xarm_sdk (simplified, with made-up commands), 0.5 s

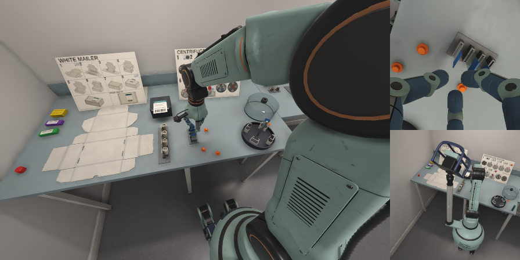R 398 78 1011, 0 0 -100, 99 -12 0, 17, tips 0 -17 147, 14 9 146, -14 9 147. Base. Head -17 53. Camera 46 191 1477, 57 -18 -80, -29 -96 0
arm.set_servo_cartesian([398.2, 78.5, 1010.8, 179.8, -0.2, 83.0])
arm.set_gripper_position(103)
arm.move_thumb(0.0, -16.8, 146.6)
arm.move_index(13.7, 8.6, 146.3)
arm.move_middle(-14.4, 8.6, 146.7)
base.move(0.0, 0.0, 0.0)
head.move(-17.0, 53.1)

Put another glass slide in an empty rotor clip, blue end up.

arm.set_servo_cartesian([397.8, 76.7, 1011.1, 179.7, -0.3, 83.0])
arm.set_gripper_position(108)
arm.move_thumb(0.0, -17.5, 146.5)
arm.move_index(14.2, 9.3, 145.7)
arm.move_middle(-13.8, 9.2, 146.0)
base.move(2.0, 9.7, 0.0)
